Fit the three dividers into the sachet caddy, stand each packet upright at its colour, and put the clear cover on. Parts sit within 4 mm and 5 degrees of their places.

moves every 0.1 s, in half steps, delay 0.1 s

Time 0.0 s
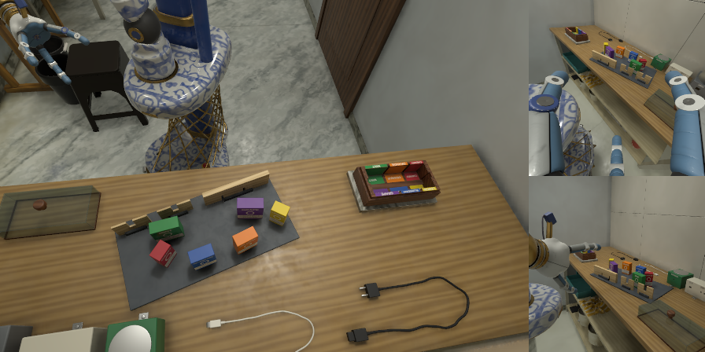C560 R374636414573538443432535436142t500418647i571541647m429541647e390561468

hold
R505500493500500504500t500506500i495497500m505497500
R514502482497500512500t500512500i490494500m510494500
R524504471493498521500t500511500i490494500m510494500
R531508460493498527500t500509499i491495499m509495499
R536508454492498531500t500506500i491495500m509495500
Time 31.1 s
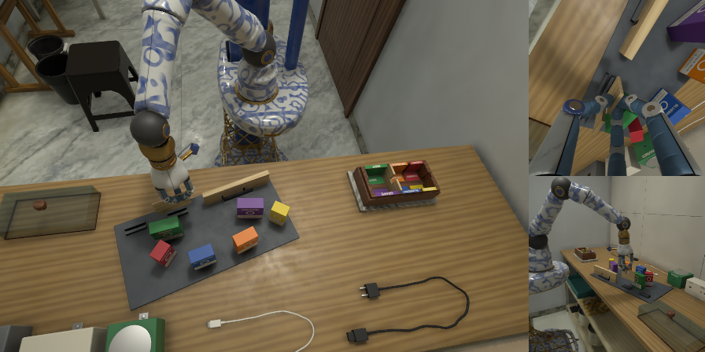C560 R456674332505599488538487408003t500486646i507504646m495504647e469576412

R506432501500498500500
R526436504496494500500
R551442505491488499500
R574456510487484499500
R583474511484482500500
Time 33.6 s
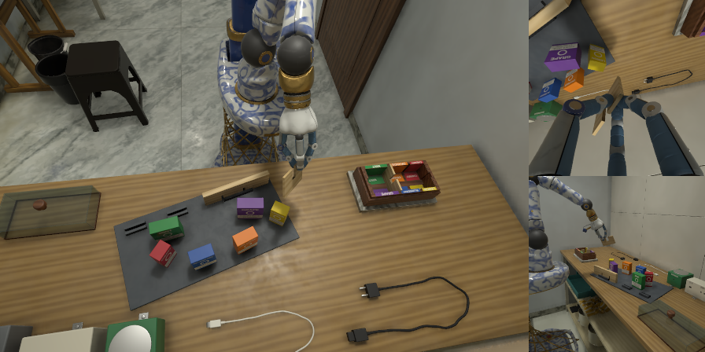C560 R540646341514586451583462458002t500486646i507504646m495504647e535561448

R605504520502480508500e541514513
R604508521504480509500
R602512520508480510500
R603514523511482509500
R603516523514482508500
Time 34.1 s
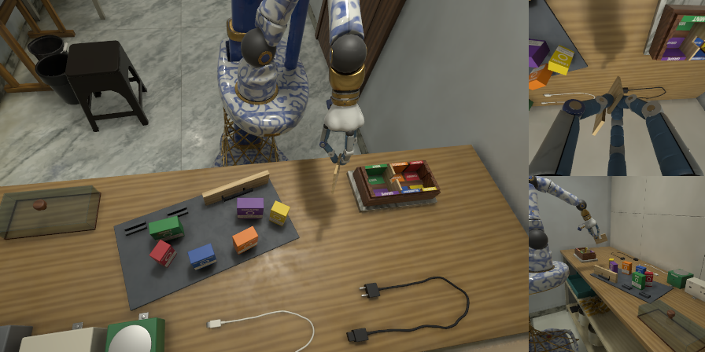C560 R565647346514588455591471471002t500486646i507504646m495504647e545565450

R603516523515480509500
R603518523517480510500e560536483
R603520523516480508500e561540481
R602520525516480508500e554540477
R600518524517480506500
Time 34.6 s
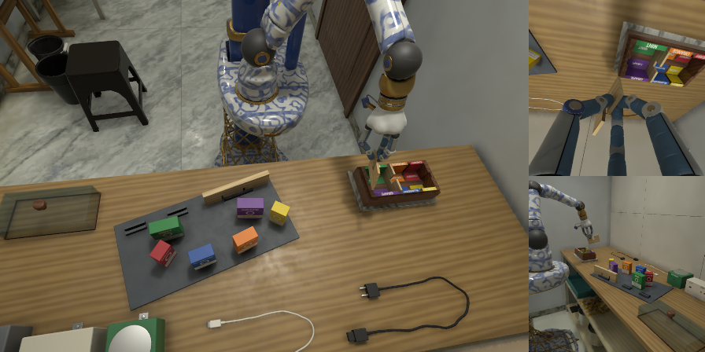C560 R593652352512595470597483484002t500486646i507504646m495504647e560573446

R601518522517480506500
R601518522516480505500
R603518523517480503500
R601518522517480503500
R593524520515482502500
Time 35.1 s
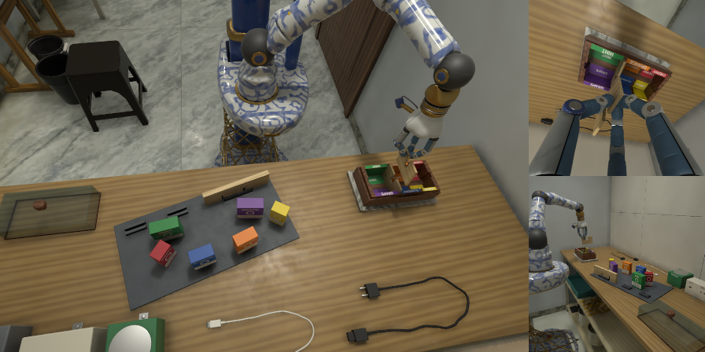C560 R620657359509599487600491500002t500486646i507504646m495504647e573586437

R583532518513484501500
R555540513510488499500
R527544505505494499500
R509528501
hold
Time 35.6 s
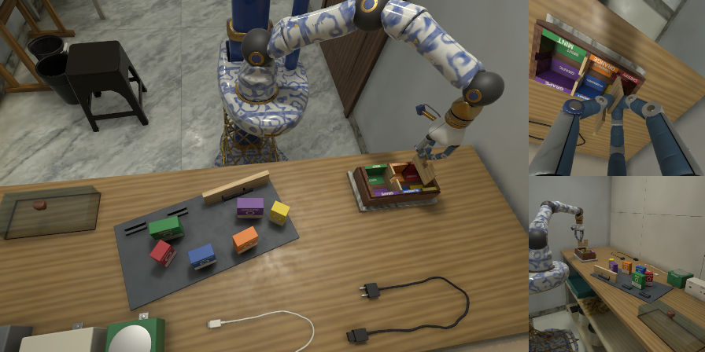C560 R638668364507600498599493511002t500486646i507504646m495504647e581600427

hold
hold
hold
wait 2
R500502500
R502506501499500502500
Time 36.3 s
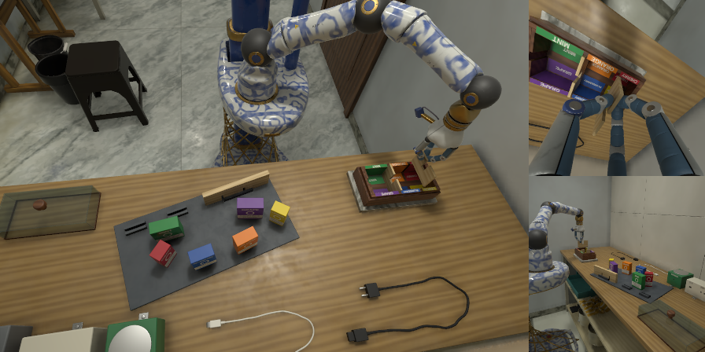C560 R638668363508600498599493511002t500486646i507504646m495504647e581600427

R502510501
R500512500
R498512499
R500512500
R500510500
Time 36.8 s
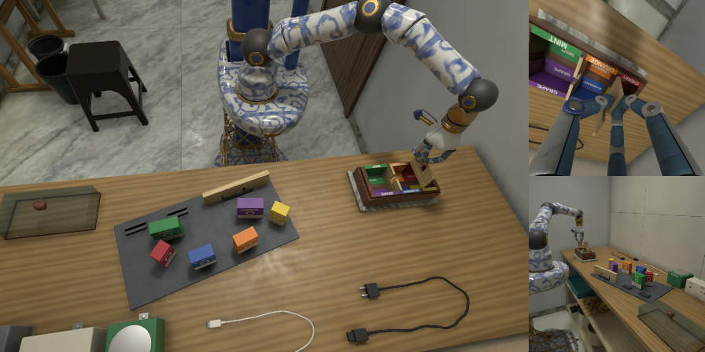C560 R638671363507600497599493511002t500486646i507504646m495504647e582601427

R500506500
R500504500
R500504500
hold
R498502499
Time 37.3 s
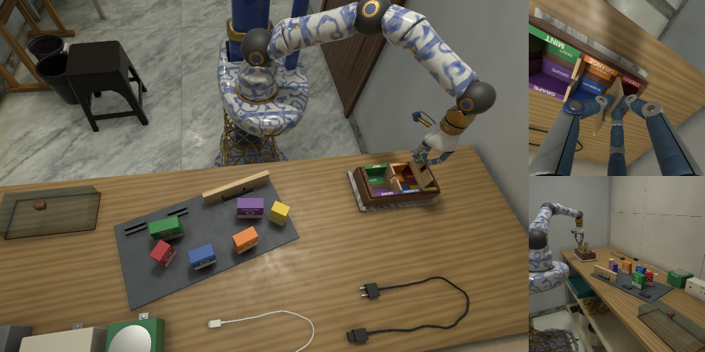C560 R638673363507600498599493511002t500486646i507504646m495504647e582602427

R498502499
R500504500
R500504500
R500498500
Rm511493493
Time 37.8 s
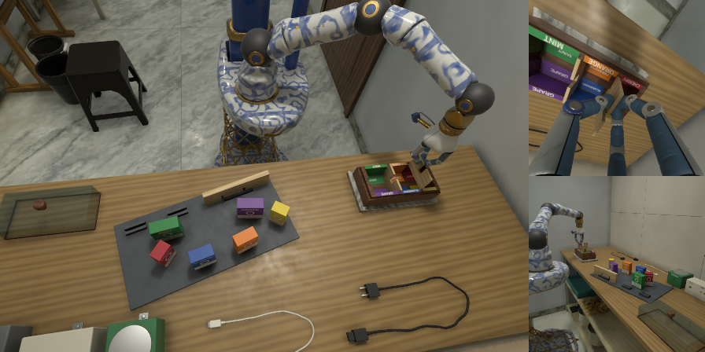C560 R638674363507600498599493511002t500486646i507504646m495504646e583602428

hold
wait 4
R499500502
R497502501
R497504501
R500506500
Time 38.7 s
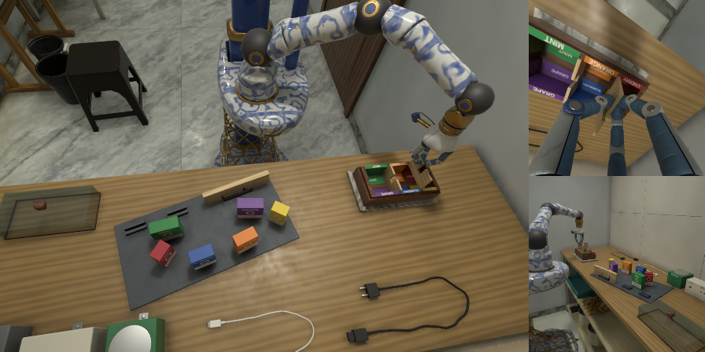C560 R638674363507600497599493511002t500486646i507504646m495504646e583602428

R500504500499500502500
R500500500
hold
hold
hold
R500512500
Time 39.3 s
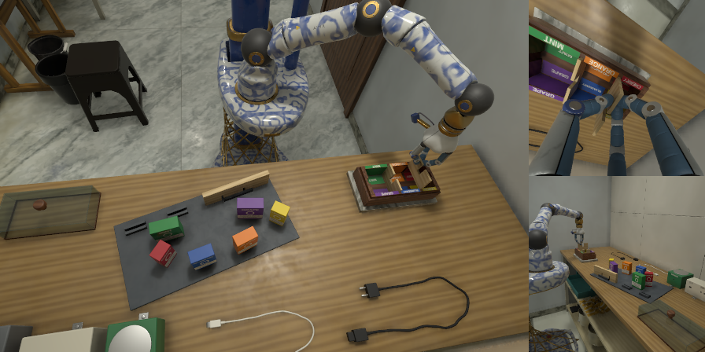C560 R638674363506600497599494511002t500486646i507504646m495504646e583602428

R500526500
R500534500
R500536500
R499536502
R500532500
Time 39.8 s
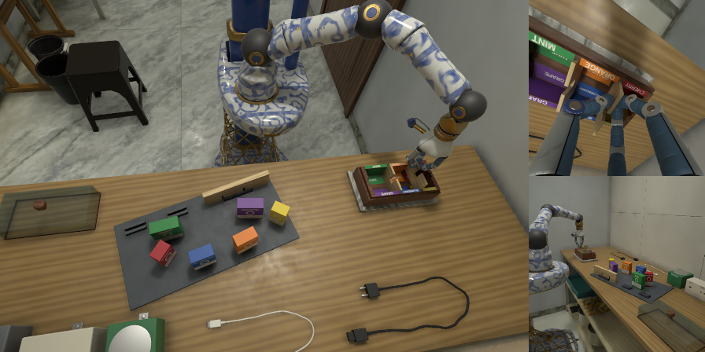C560 R638682363506600497599494511002t500486646i507504646m495504646e585606428

R500518500
hold
hold
hold
Rt500505498i495497497m506496497
Rt500499500i499500500m501500500
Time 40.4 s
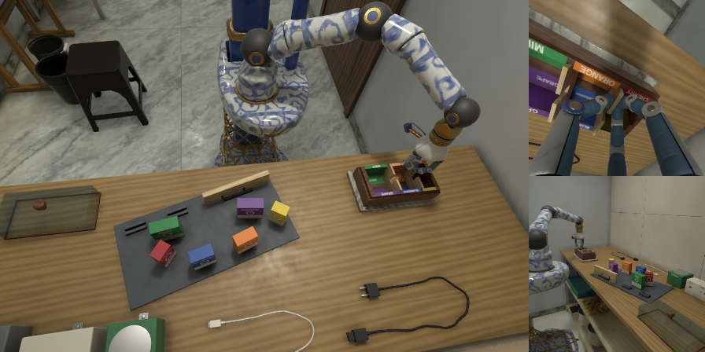C560 R638685363506600497599494511003t500486646i507504646m495504646e585607428

Ri501500500m499500500
Rt500499500i501501500m499501500
Rt500499499i502501499m498501499
Rt500498499i502501499m498501499
Rt500495500i506503500m492504500
Rt500496500m492504500
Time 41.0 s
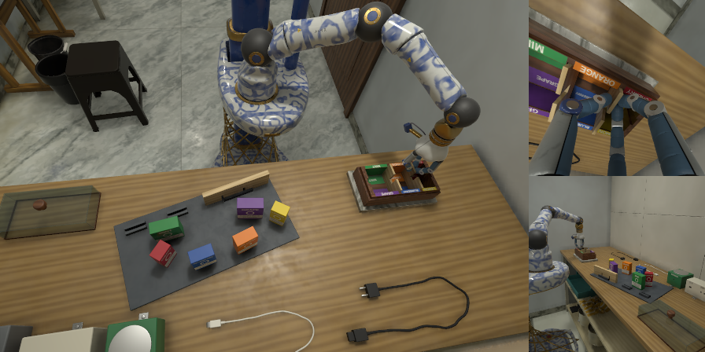C560 R638685363506600497599494511008t500483646i509505646m493505646e585606428

Rt500499500
Rt500503500i502502500
R499488502i502502500
R499468502
R497448501
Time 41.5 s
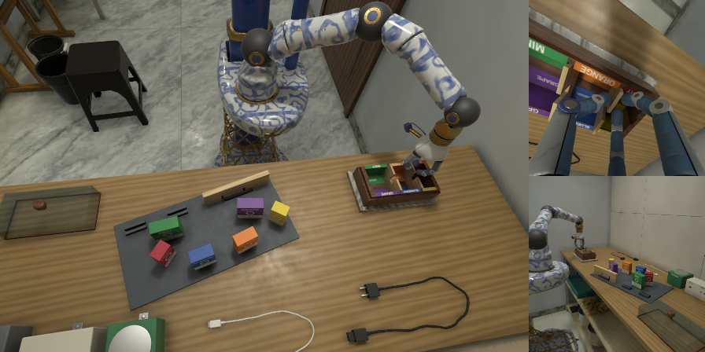C560 R638684363506600497599494511019t500482646i514508646m485509646e585606428

R494438499500502500500
R478438494497506498500
R454442491491510495500
R435450488487514494500
R422462485487516494500
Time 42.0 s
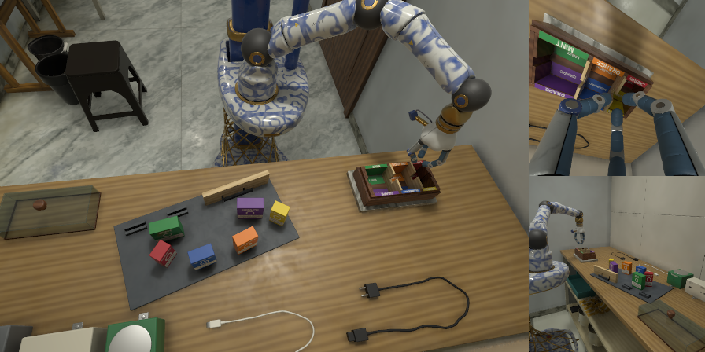C560 R633670362508599494599492507019t500483646i515509646m485509646e581597432

R428474484487516494500
R445482487490512496500
R466488494494508499500
R486496496
hold
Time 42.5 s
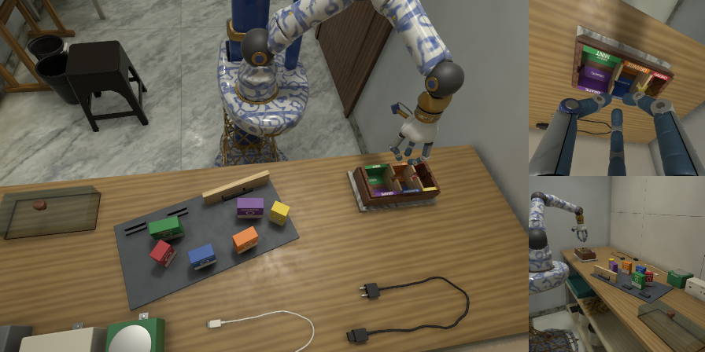C560 R618663359512598483599487497019t500483646i515509646m485509646e573586440

R500500500
hold
R485494498498504499500t500494500i505503500m495503500
R461486490493508496500t500488500i510505500m490506500
R432476484488514493500t500489500i510505500m490505500
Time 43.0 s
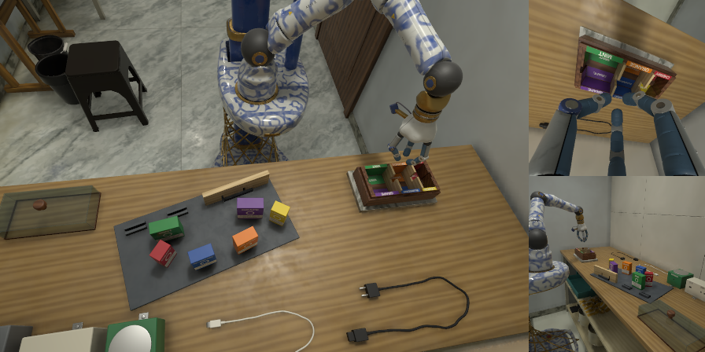C560 R616663359511598483599488495022t500481646i516510646m484510646e573585441

R410470482486520489500
R398466480484522488500
R394466478482522487500
R394466478482522487500
R394468478485524486500
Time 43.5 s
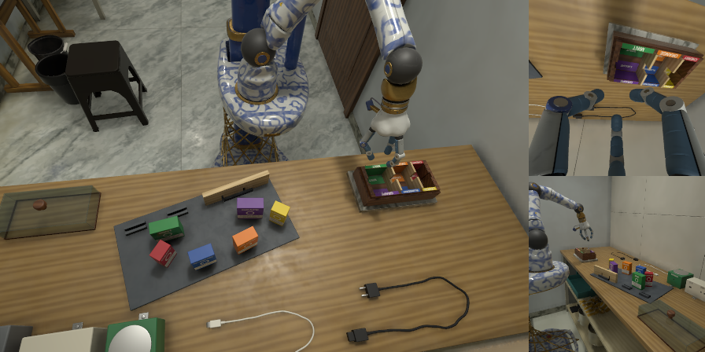C560 R591654353518592466594474480044t500470646i526515646m474515646e555570449

R391472478488524488500
R390478480493524489500
R389484482497524489500
R388490483504526490500
R389496486508526491500e468488487
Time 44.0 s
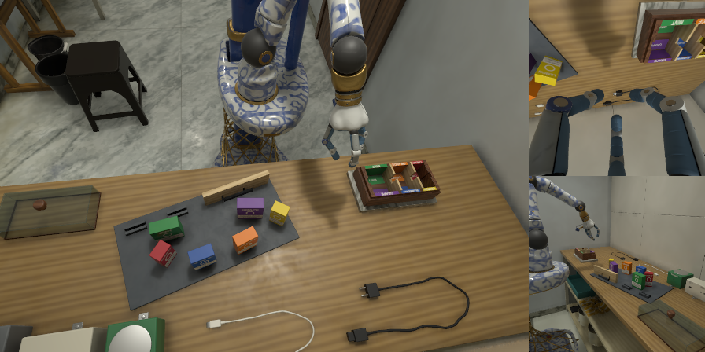C560 R565649348521587456586462465044t500470646i526515646m474515646e541563450

R391502487511526493500e478492479
R390508489515526495500e477492469
R389516491520528498500e474492458
R392522493524530498500e470494449
R397526496525528501500e476498443
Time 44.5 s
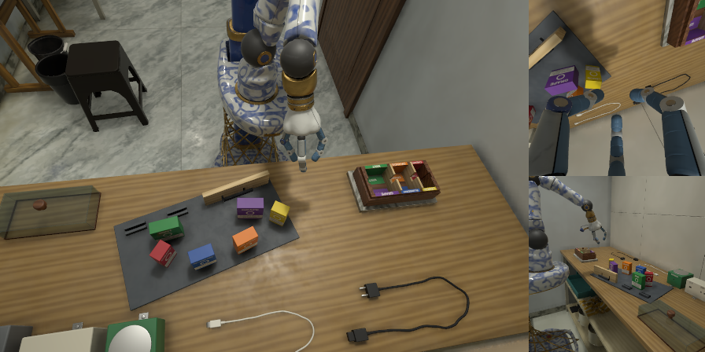C560 R535651345517591462572462442044t500470646i526515646m474515646e532560443

R403528497526528504500e498506438
R408532498527526505500e527518425
R408534498529528506500e543530414
R406536496528528508500
R411540500525526508500
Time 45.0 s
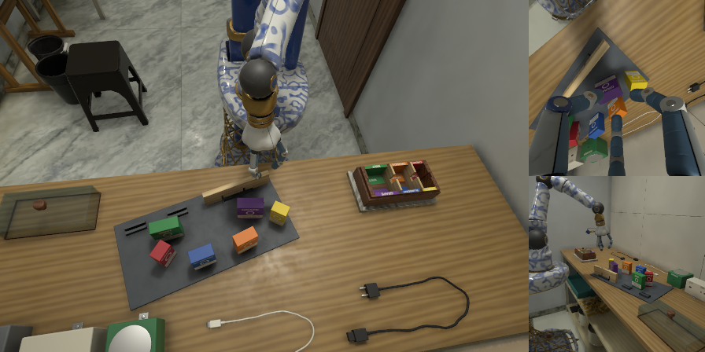C560 R510659345508598482555481419044t500470646i526515646m474515646e533563425

R420548500523524509500
R439554500517518506500
R463556499510510504500
R484542500502504504500
R495520501501502503500
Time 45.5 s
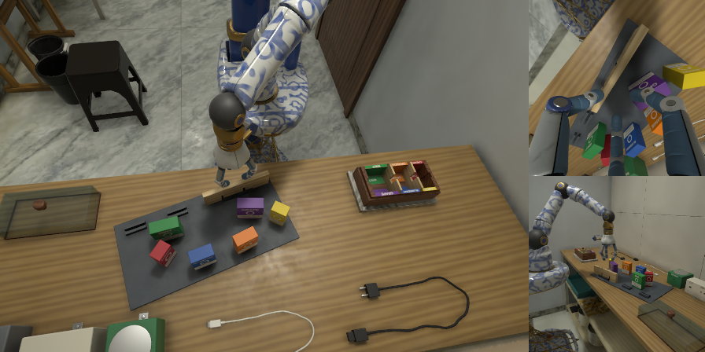C560 R492672346501600500540499408044t500470646i526515646m474515646e538574403

R499504502
hold
hold
hold
R500516500
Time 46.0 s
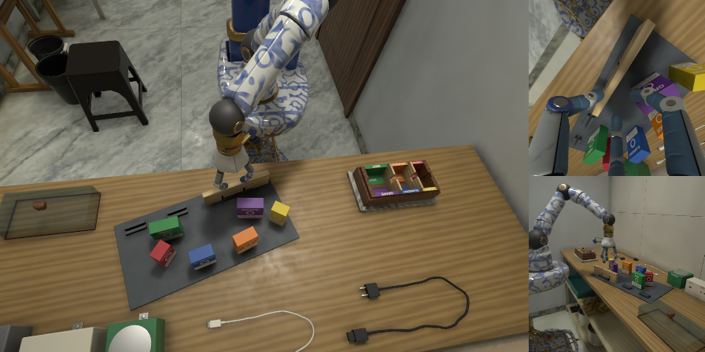C560 R491674346500600500539500408044t500470646i526515646m474515646e538575402

R503534499
R503540499
R500540500
R499538502
R500538500
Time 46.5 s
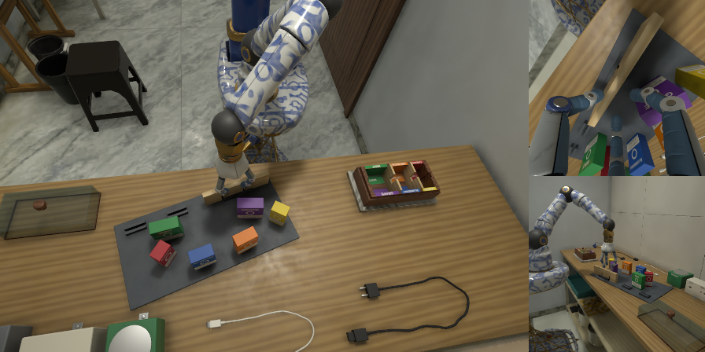C560 R492683346500600500539500408044t500470646i526515646m474515646e539578398

R500534500e507518481
R500530500e514522481
R500518500e512516488
Re507506497
hold
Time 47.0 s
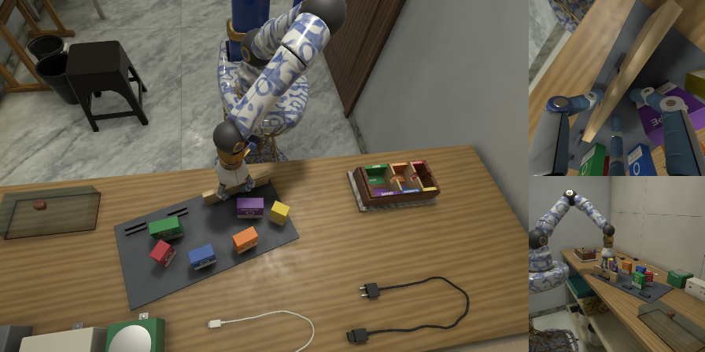C560 R492690346500600500539500408044t500470646i526515646m474515646e541583393

Rt500502500i498499500m502499500
Rt500505500i496498500m504498500
Rm504498500
Rt500505500i497498500m504498500
Rt500505500i497498500m504498500
Rt500505500i497498500m504498500
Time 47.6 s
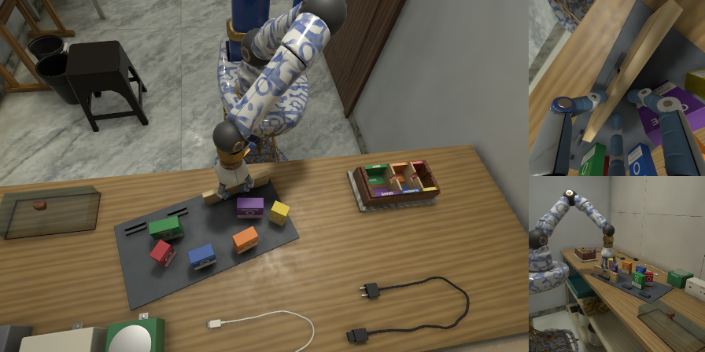C560 R492690346500600500539500408035t500475646i522513646m478513646e541583393

Rt500502500i496498500m504498500
Rt500498500m504498500
Rt500498500i496498500m504498500
Ri496498500m504498500
Rm504498500
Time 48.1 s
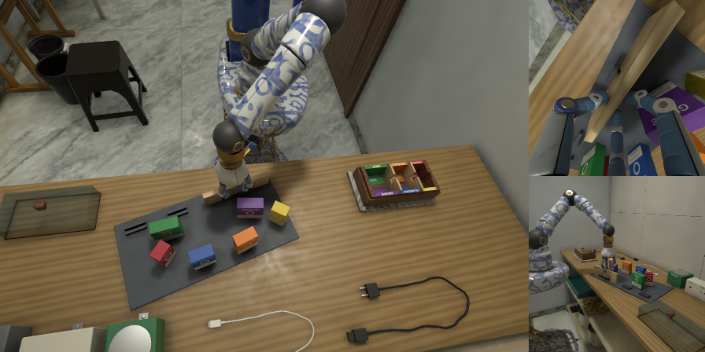C560 R492690346500600500539500408025t500477647i517510646m484509647e541583393

Ri496498500m504497500
Ri496498500m504497500
Ri496498500m504497500
Ri496498500m505497500
Ri496498501m505497500
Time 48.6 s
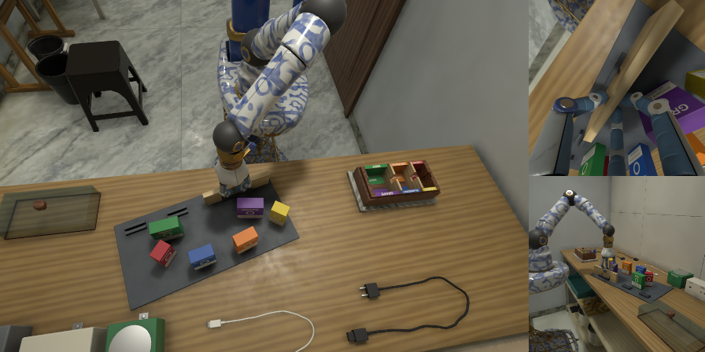C560 R492690346500600500539500408018t500476647i512507646m489507647e541583393

Ri496497500m506497499
Ri495497500m505496499
hold
Rt500510496i490493493m511492493
Rt500519491i480488483m521487483
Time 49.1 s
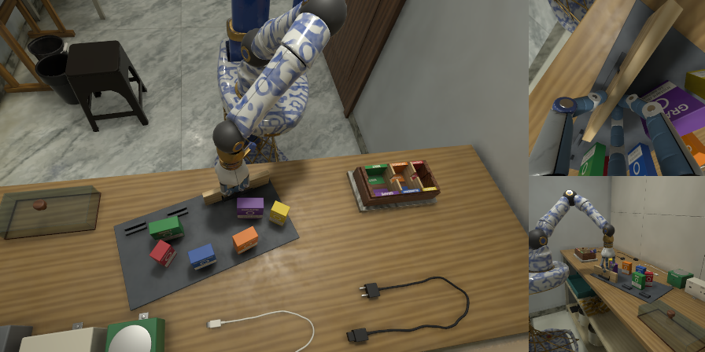C560 R492690346500600500539500408012t500475647i508505648m494505648e541583393

Rt500526487i473484476m528483475
Ri474485478
Rt500524488
hold
hold
R500476500
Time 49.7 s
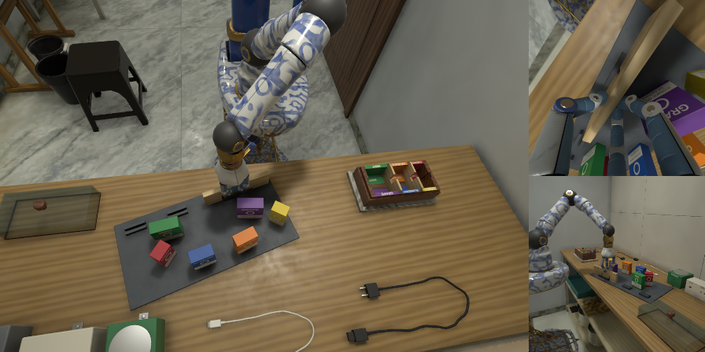C560 R492690346500600500539500408007t500478646i506504645m495504646e541583393

R500452500
R500438500
R500434500
R500434500
R502434501
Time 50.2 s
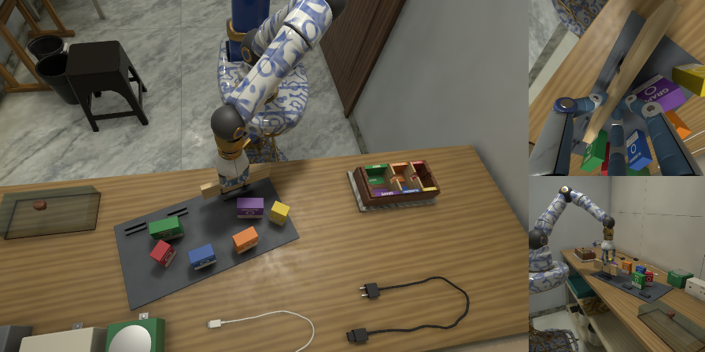C560 R492677346500600500539500408007t500478646i506504645m495504646e541578399

R503434499500498500500
R505436499498496499500
R519438500495488497500
R532446501490478496500
R539460501488470497500
